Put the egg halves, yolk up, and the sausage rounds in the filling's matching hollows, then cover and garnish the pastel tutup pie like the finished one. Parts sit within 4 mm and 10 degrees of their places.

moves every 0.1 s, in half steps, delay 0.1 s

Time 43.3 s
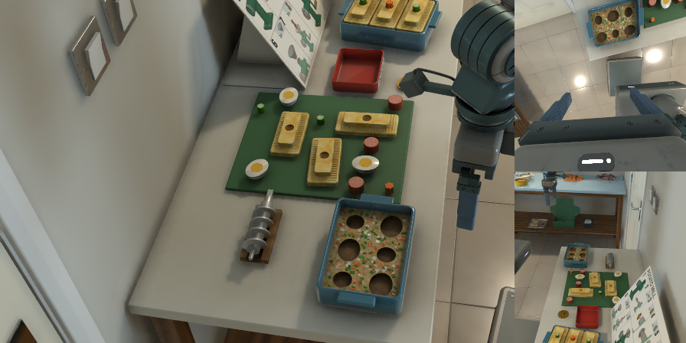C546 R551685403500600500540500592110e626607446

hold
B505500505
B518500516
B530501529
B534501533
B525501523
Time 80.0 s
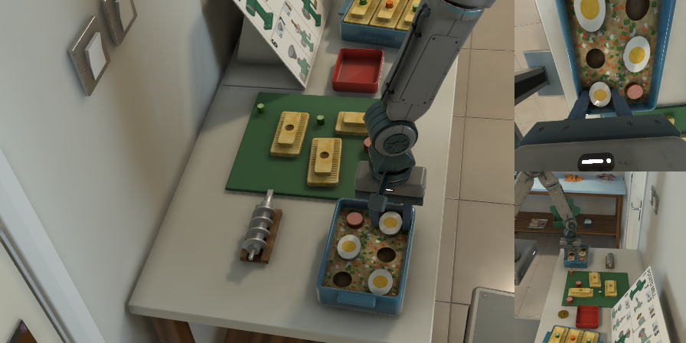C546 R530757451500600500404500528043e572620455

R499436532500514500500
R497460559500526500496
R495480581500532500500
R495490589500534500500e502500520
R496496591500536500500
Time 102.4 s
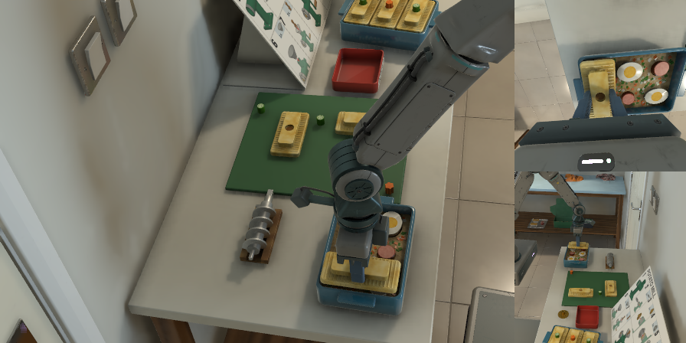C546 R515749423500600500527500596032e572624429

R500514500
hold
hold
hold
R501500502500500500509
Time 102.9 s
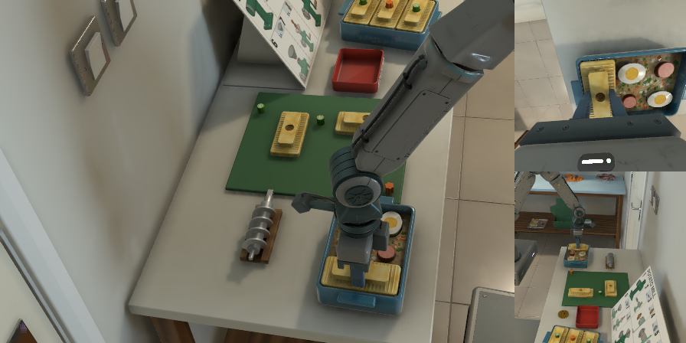C546 R515752423500600500527500596032e570625428

hold
hold
hold
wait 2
R500472500
R499448504500502500500
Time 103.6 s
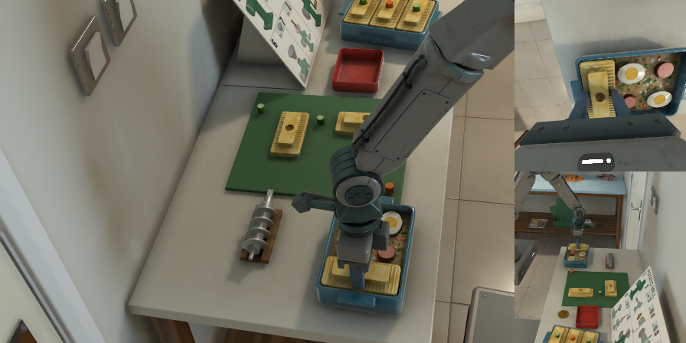C546 R515752423500600500527500596041e570625428

R494446529500514500500
R486464558500528500500
R478482580500536500500
R476492588500538500500
R477498590502538499500e478508517
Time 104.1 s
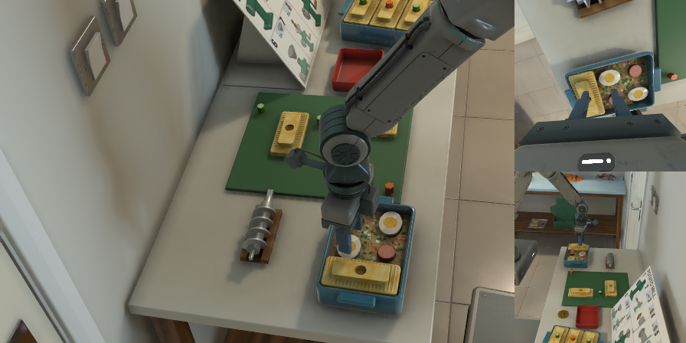C546 R511742435500600500546500589041e575621433

R477500590502538499500e475510516
R476500588500536500500e474512518
R477500590500536500500
R476500588500538500500
R476498588500538500500
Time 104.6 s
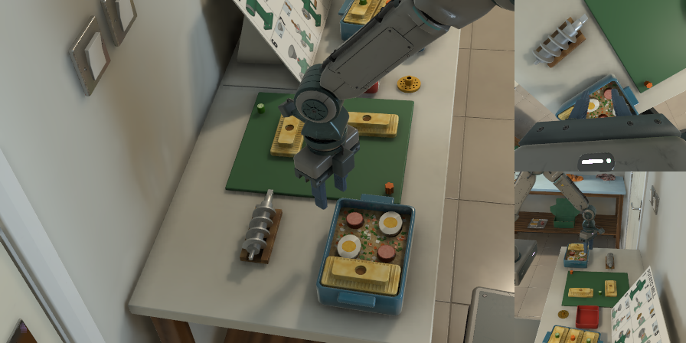C546 R505742459500600500573500569041e568624439

R477498590500538500500
R477500590501538502500
R476500588500536500500
R476500588500536500500
R476500588500538500500
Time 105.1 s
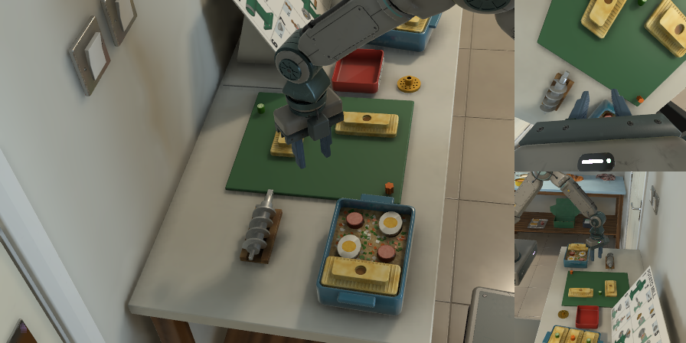C546 R499742482500600500592500540041e560629446

R477500590501538502500
R477500590502538501500
R476502588502538499500
R476510588500536500500
R477522586500536500500
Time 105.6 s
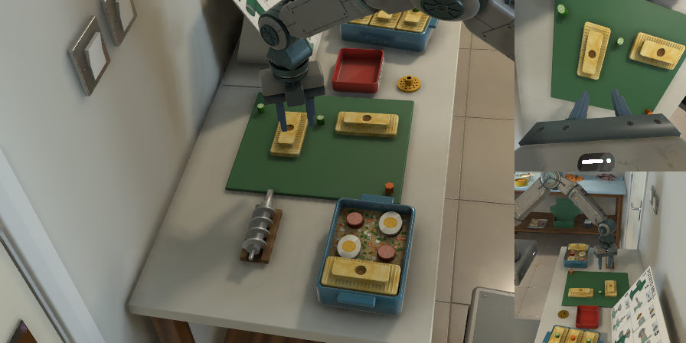C546 R492742506500600500600500507041e551637456

R480542575500538500500
R484558557501536502500
R489560534501526502500
R497548518501516502500
R499528504500508500500
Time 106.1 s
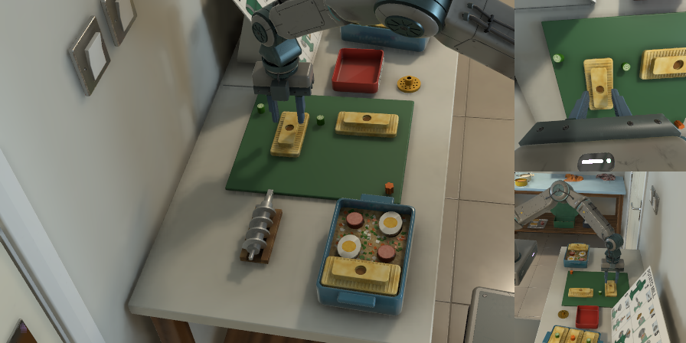C546 R488754521500600500598500478041e541650466

hold
hold
hold
hold
R499510498
R499518498500500500497
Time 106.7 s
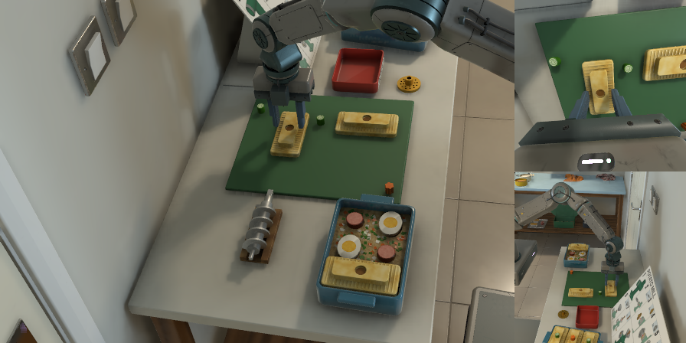C546 R488757521500600500597500476041e540653467

R499522498
R499516498500500500497
R500510500
R500504500500500500497
hold
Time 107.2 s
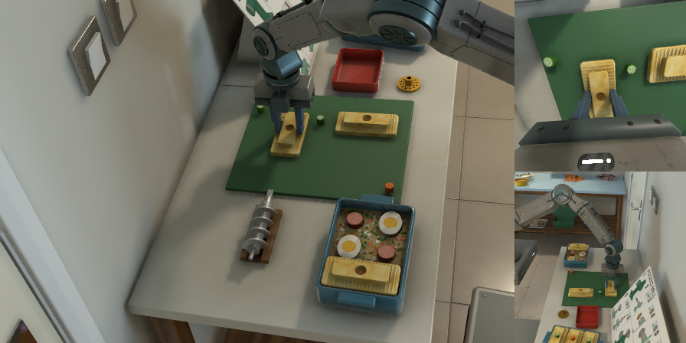C546 R488761521500600500597500476035e539655467

R500498500500500500497
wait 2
R500500500500500500496
R500496500500500500508
R501474498e504488486
R502448493500496500500
R508432479500482500500
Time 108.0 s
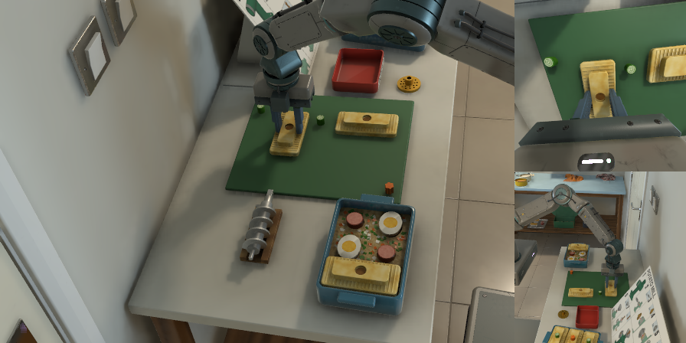C546 R488759521500600500597500476032e539654466

R515430466500468500500
R520442448500460500500
R524458434500460500500
R527478423500460500500
R529488423500460500500
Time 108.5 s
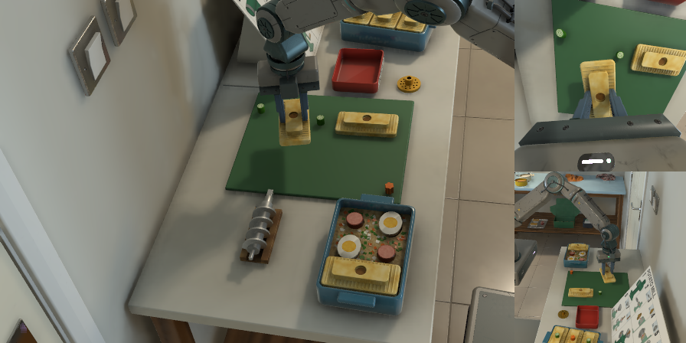C546 R492744510500600500600500502032e548640459

R529496421500460500500
R529498421499460498500
R531500420499460498500
R531500420500460500500
R529498421500460500500
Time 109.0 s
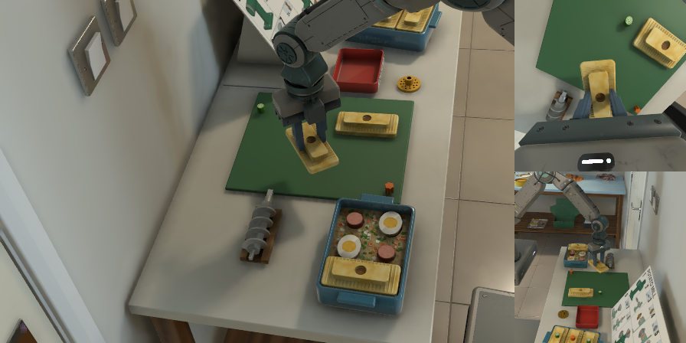C546 R500743490500600500593500538032e558630451

R529498421500460500500
R529500423499460498500
R531500422499460498500
R529500421500460500500
R531500420500460500500
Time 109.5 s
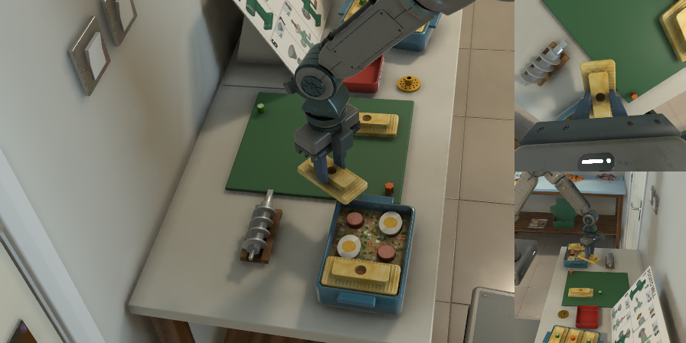C546 R507743469500600501573499569032e567624444

R529498421500460500500
R529500423498460499500
R529502423498460499500
R530506424500462500500
R525514436500470500500e513500473
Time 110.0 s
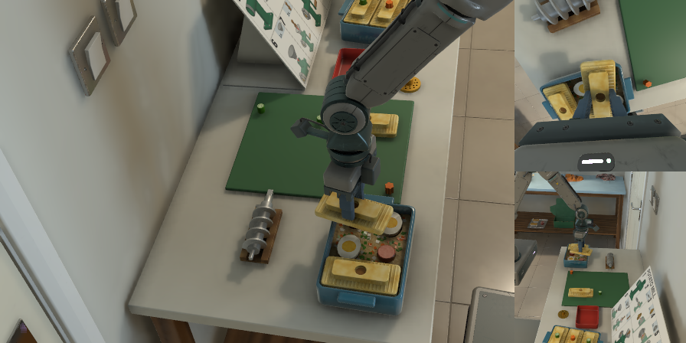C546 R515743448500600500543500590032e575620440

R517520453500478500500e501506477
R508514477
R502504493500496500500
hold
R500498500
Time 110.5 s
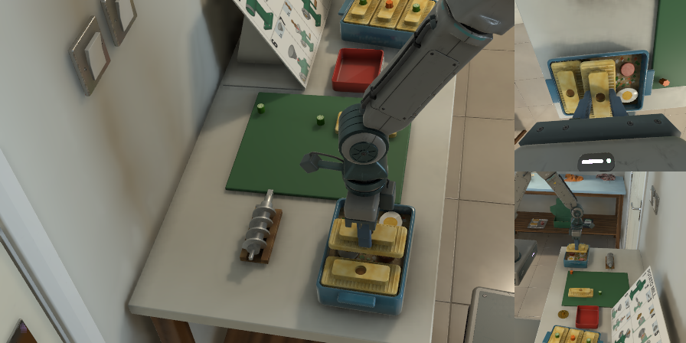C546 R519746438500600501527499596032e576620435

R500500500
R498514501
R496528501
R496530501
R501522502
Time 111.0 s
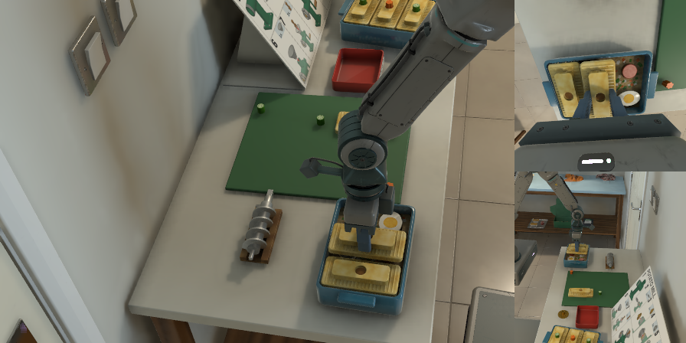C546 R518750438500600501527499596032e574621435

R502510499
hold
hold
hold
R501500502500500500510
R501500502500500500509
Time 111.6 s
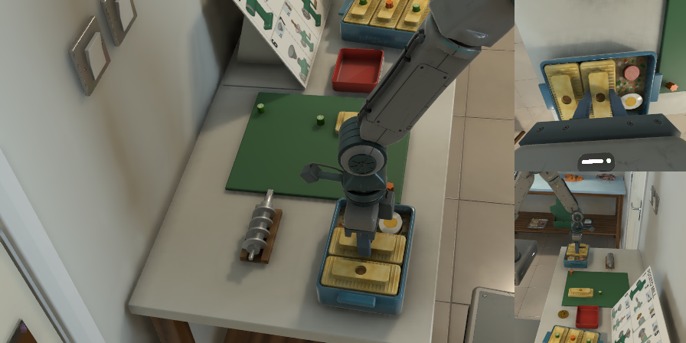C546 R519752438500600500527500596032e571623435

hold
hold
hold
hold
R500472500
R502448506
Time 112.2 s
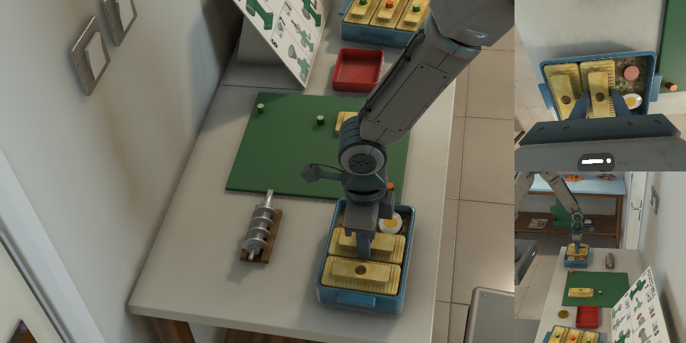C546 R519752438500600501527499596041e571623435

R506446534
R508464569
R509482593500498500500
R512492603
R513496607
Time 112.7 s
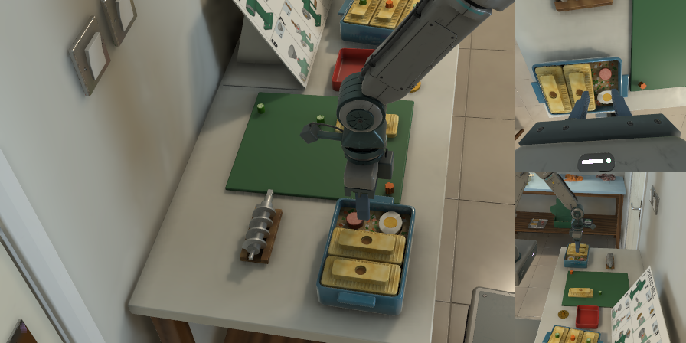C546 R520742453500600500526500597041e578618442

R511498607
R513500607
R513500607500498500500
R511500607
R511500607
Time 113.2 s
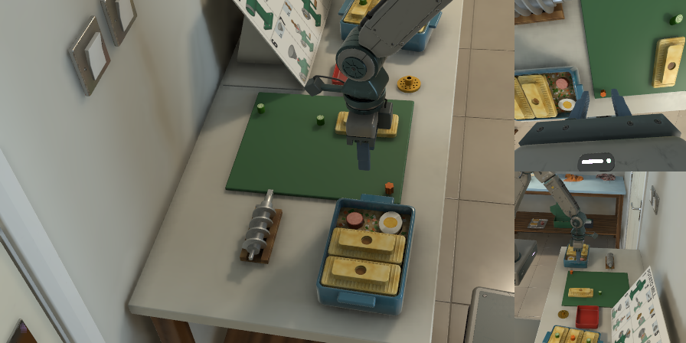C546 R523742481500600500525500597041e577617454

R511500607
R513502607
R513508607500498500500
R512520603e471524548
R510542589
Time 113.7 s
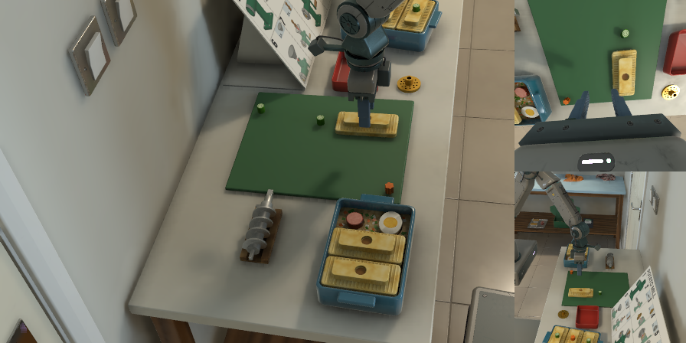C546 R526743509500600500524500597041e573621466

R506562569
R504562543
R501550518
R501528502
R500510500
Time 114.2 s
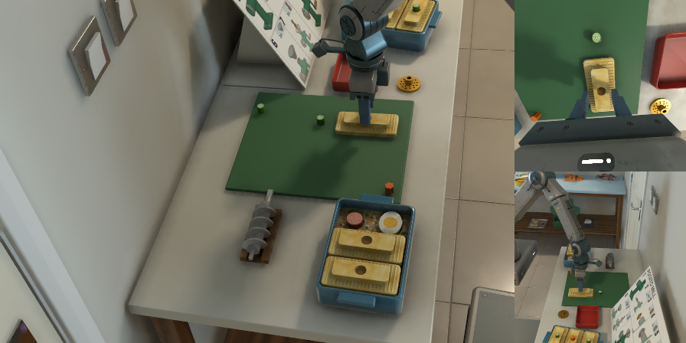C546 R528756522500600500524500597041e564629478

hold
hold
R501508502
R502518506500500500497
R502520506500500500496
R499516502
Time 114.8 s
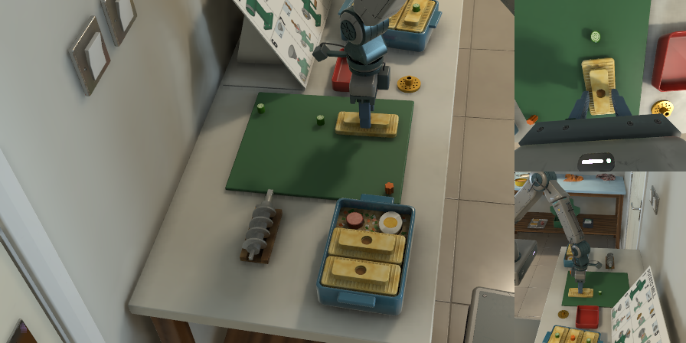C546 R528759523500600500524500597040e563631480

R499508498500500500497
hold
R500500500500500500497
hold
R500500500500500500497
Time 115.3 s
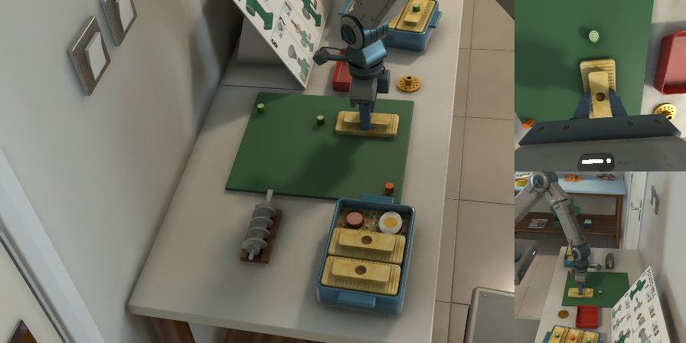C546 R528761523500600500524500597032e562632481

hold
R500496500
R499474498500500500508
R500448492
R500426471
R499420446
R495436420500502500500
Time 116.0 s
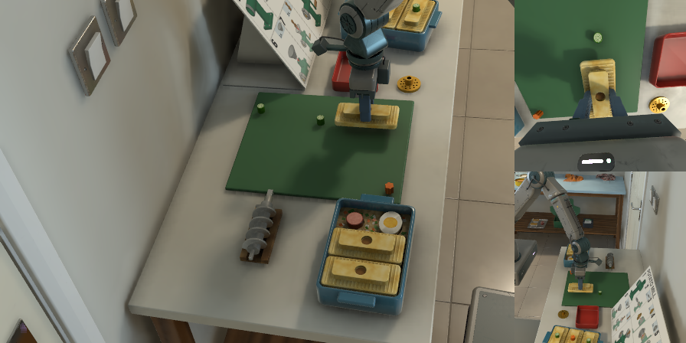C546 R528752520500600500524500597032e566627476

R494462402
R493484392
R492494388
R492498388500502500500
R492500388
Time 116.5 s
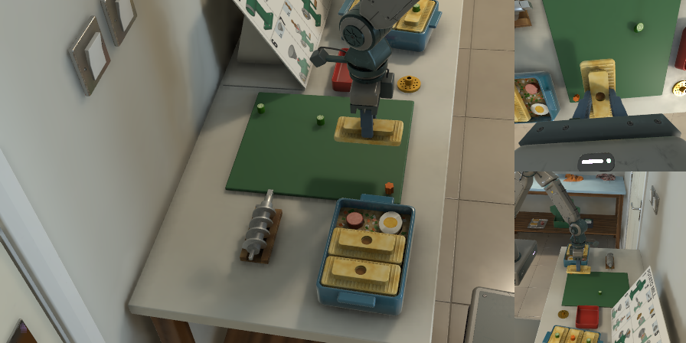C546 R526742495500600500525500597032e576619461

R492500388e512494449
R494500389
R492504390500502500500
R494508395
R495514418
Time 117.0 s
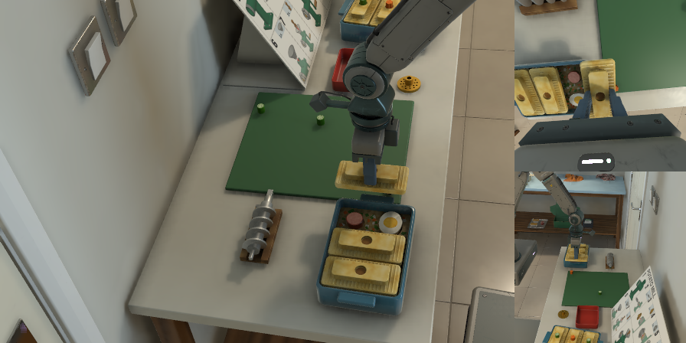C546 R524743466500600501527499596032e579617448

R497518447
R497514476
hold
hold
hold
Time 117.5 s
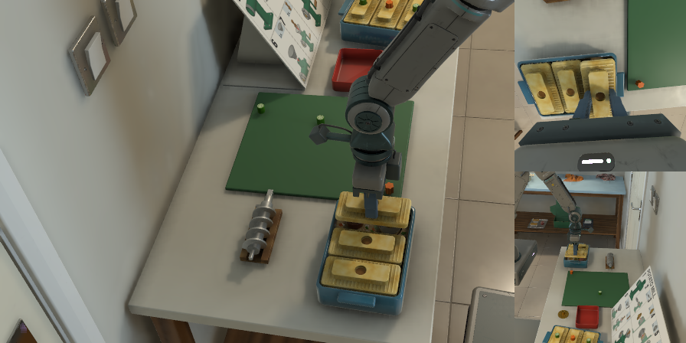C546 R523746453500600501527499596032e577618443

hold
R500514500
R501530502
R499532502
R499522502
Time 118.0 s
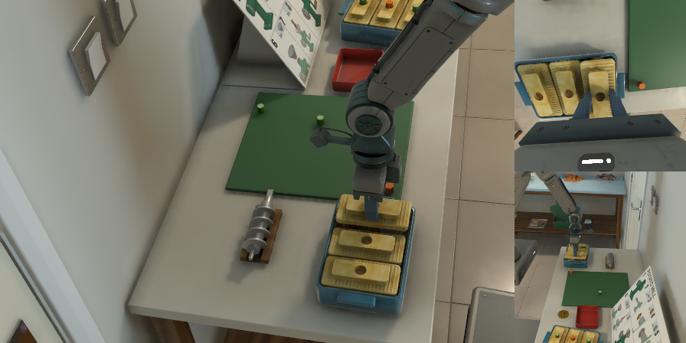C546 R523749453500600501527500596032e575619443

R500510500
hold
hold
hold
R502500499500500500510
R502500499500500500509
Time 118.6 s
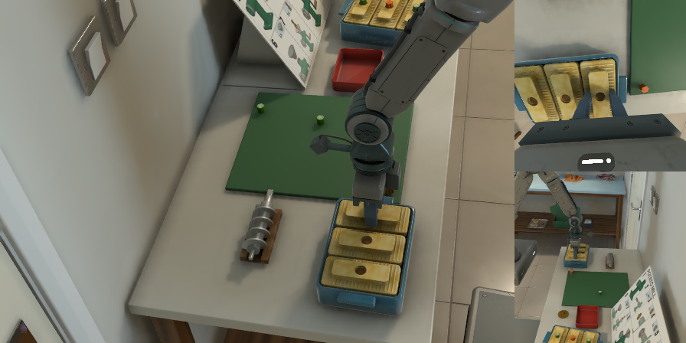C546 R523752453500600501527500596032e572621443

hold
hold
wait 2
R501472502
R502448506
R513446531500502500500
